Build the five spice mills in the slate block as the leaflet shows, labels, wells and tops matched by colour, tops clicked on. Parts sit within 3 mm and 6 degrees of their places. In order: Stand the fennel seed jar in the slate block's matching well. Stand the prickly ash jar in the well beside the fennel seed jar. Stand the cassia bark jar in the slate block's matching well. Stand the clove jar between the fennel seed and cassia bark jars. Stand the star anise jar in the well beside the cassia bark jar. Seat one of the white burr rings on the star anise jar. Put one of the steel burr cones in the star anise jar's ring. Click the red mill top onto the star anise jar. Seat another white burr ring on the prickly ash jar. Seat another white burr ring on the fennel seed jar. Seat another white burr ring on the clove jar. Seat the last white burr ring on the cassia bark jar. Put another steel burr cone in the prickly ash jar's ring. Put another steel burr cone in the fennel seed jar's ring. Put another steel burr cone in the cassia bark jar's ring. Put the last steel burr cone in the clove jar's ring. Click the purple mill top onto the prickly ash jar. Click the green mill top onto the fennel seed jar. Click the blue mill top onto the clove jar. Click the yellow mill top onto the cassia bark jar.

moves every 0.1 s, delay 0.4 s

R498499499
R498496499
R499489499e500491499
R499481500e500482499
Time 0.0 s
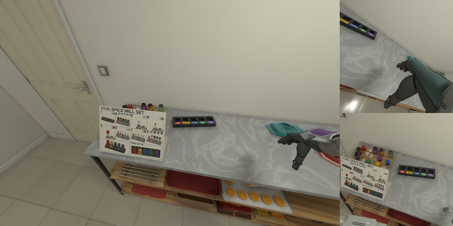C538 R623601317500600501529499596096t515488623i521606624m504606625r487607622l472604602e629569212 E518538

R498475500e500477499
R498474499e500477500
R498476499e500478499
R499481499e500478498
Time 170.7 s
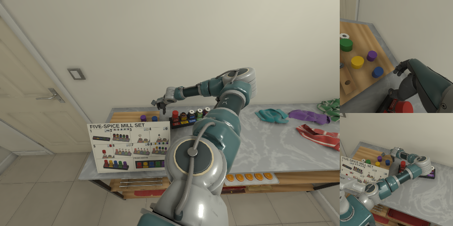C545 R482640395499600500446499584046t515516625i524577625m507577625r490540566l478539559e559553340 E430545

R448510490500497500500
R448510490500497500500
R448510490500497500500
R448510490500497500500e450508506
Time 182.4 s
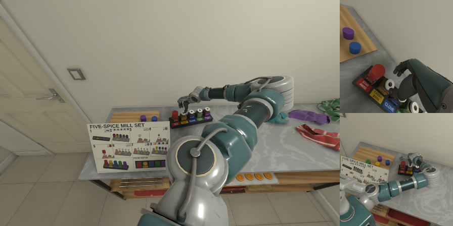C544 R524636401500600500453500588044t515517625i524577626m506576625r490541561l479539556e581549322 E430545

R470498488496482494500r500501502l500500502
R469499488496482494500
R468501488495482494500
R467503488495482494500r500500501
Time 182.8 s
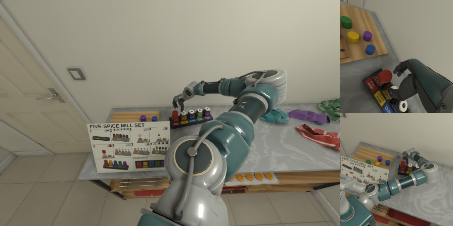C545 R514636397510599495432511572045t515517625i524577626m506577625r490539564l479539558e576548327 E430545

R466504487496482495500
R466505486498482499500
R467506485499482503500
R467508485499482505500
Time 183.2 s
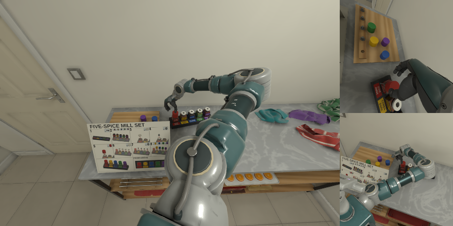C545 R501636392521597493417522551045t515517625i524577626m506577625r490540566l478539559e568550334 E430545

R466510484499482506500
R465512483499482507500
R463512483499482507500
R463513483499482507500
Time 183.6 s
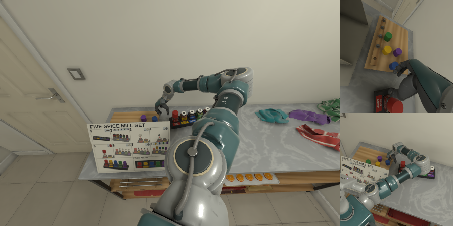C544 R487639386521598497406521526045t515517625i524577626m506577625r490540566l478539559e560553340 E430545

R463514482499482507500
R463514482499482507500
R464513483499482507500
R471511486499483506500
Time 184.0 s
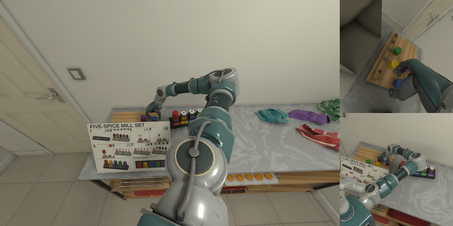C545 R473644381513599500401513503045t515517625i524577626m506577625r490540566l478539559e550556345 E430545

R480509489499485505500
R486510491500491504500
R489512493
R493508495e487502503
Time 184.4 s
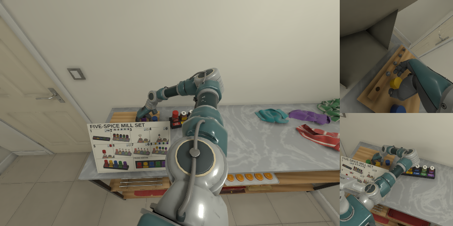C545 R456651373503600500404503473045t515517625i524577626m506577625r490540566l478539559e538558349 E430545

Re492499502
hold
hold
R502508500t500504500i500496500m500497500
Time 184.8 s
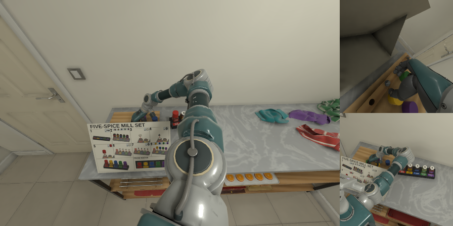C545 R451656371500600500406500466045t515517625i524577626m506577625r490540566l478539559e531560350 E430545

R502518502499500500500t500506500i500494500m500495500
R501521501i500494500m500495500
R501518499t500505500i500493500m500495500e491512500
R501510498t500505500m500495500
